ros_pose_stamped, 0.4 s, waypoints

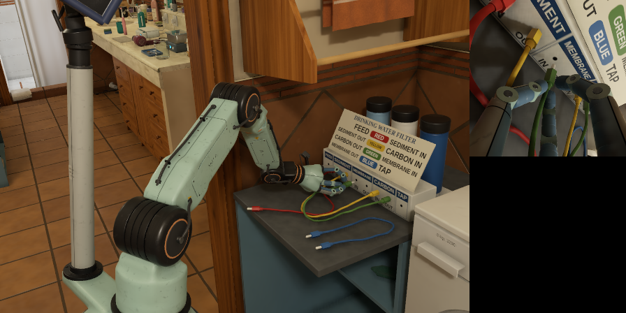R 694 64 765, 80 -44 -41, -24 -86 44, 10, tips 0 -9 147, 17 10 147, -8 7 148. Base. Camera -432 -716 1487, 60 69 -41, 73 -68 -7
pose: {position: {x: 0.6942, y: 0.0637, z: 0.7653}, orientation: {x: 0.839, y: 0.004, z: 0.478, w: 0.262}}
gripper: {position: 0.0102}
thumb: {thumb_x: 0.0000, thumb_y: -0.0089, thumb_z: 0.1473}
index: {index_x: 0.0169, index_y: 0.0095, index_z: 0.1467}
middle: {middle_x: -0.0083, middle_y: 0.0071, middle_z: 0.1477}
base: {forward: 0.0000, left: 0.0000, turn_left: 0.000}

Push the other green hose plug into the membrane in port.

pose: {position: {x: 0.6939, y: 0.0643, z: 0.7660}, orientation: {x: 0.838, y: 0.004, z: 0.478, w: 0.262}}
gripper: {position: 0.0000}
thumb: {thumb_x: 0.0000, thumb_y: 0.0035, thumb_z: 0.1416}
index: {index_x: 0.0170, index_y: 0.0099, index_z: 0.1469}
middle: {middle_x: 0.0044, middle_y: -0.0059, middle_z: 0.1393}
base: {forward: 0.0001, left: 0.0000, turn_left: 0.000}
